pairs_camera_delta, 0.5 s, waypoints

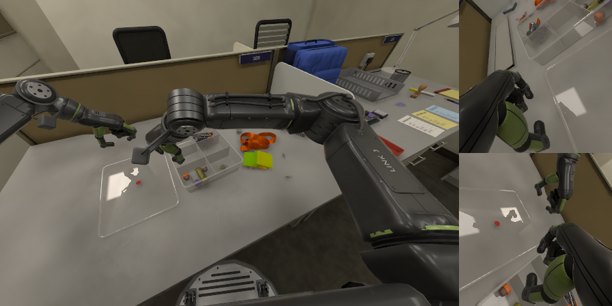R -178 13 451, -1 60 80, -87 -40 28, 21, tips 16 21 107, 17 71 107, 6 44 73, -10 40 65, -21 39 59. L -383 -33 547, 0 70 71, -86 37 -36, 24, tips 17 -19 106, 16 -74 108, 7 -43 74, -10 -40 66, -22 -39 60. Base. Head -6 46. Camera 440, 0 -70 -72

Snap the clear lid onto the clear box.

R: position x=-35 y=+78 z=-62 rotation rx=+2.3 ry=-23.1 rz=-28.7 grip=+3 thumb thumb_x=+0 thumb_y=-2 thumb_z=+0 index index_x=-1 index_y=+4 index_z=+2 middle middle_x=+0 middle_y=+0 middle_z=+0 ring ring_x=+0 ring_y=+0 ring_z=+1 little little_x=+0 little_y=+0 little_z=+0 | L: position x=+4 y=+2 z=+20 rotation rx=+0.5 ry=+2.5 rz=+3.1 thumb thumb_x=-1 thumb_y=+0 thumb_z=+0 index index_x=+0 index_y=+0 index_z=+0 middle middle_x=+0 middle_y=+0 middle_z=-1 ring ring_x=+0 ring_y=+1 ring_z=+0 little little_x=+0 little_y=+0 little_z=+0 | base forward=+0 left=+0 turn_left=+0.0 | head pan=+0.1 tilt=+0.0
